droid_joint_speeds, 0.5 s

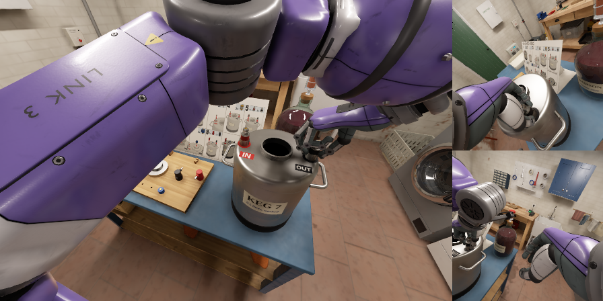R joints 120 95 -60 122 -79 64 -151, 436 -314 392, 17 32 -93, 97 10 21, 20, tips 15 29 125, 24 64 125, 6 64 125, -10 40 66. L joints 140 -14 -101 66 97 -116 147, 484 -89 287, 0 0 -100, -28 -96 0, 18, tips 15 -34 123, 24 -66 125, 6 -67 124, -10 -40 65. Torso joints 397. Base. Head 18 43. Camera 176 27 523, 70 23 -68, 32 -95 0

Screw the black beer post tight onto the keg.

[0.00, 0.00, 0.00, 0.00, 0.00, 0.00, 0.00, 0.79, 0.000, 0.000, 0.000, 0.000, 0.000, 0.000, 0.000, 0.000, 0.000, 0.000, 0.000, 0.000, 0.02, 0.53, 0.15, 1.04, -0.64, 0.61, -1.08, 0.98, 0.001, -0.003, -0.001, 0.001, 0.002, -0.001, 0.002, 0.002, -0.001, 0.000, 0.000, -0.007, -0.001, 0.000, 0.000, 0.000, 0.00, 0.00]
